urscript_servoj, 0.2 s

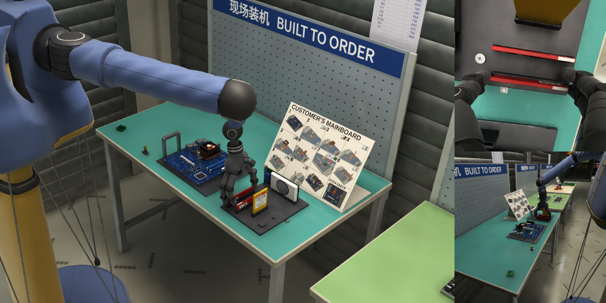R joints 87 76 -120 115 -68 -23 -50, 502 -588 39, -1 -20 -98, -100 1 1, 124, tips 0 -78 176, 15 61 178, -15 76 178. Torso joints 842. Base. Camera -777 -1670 1309, 62 56 -54, 67 -74 1
servoj([1.5160, 1.3188, -2.0978, 2.0136, -1.1834, -0.4089, -0.8806])
rq_move(48)
set_thumb([0.000, -0.078, 0.176])
set_index([0.015, 0.061, 0.178])
set_middle([-0.015, 0.076, 0.178])
set_torso([0.842])
set_base([0.000, 0.000, 0.0000])

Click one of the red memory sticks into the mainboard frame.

rq_move(54)
set_thumb([0.000, -0.076, 0.177])
set_index([0.015, 0.055, 0.178])
set_middle([-0.015, 0.074, 0.178])
set_base([0.000, 0.000, -0.0003])
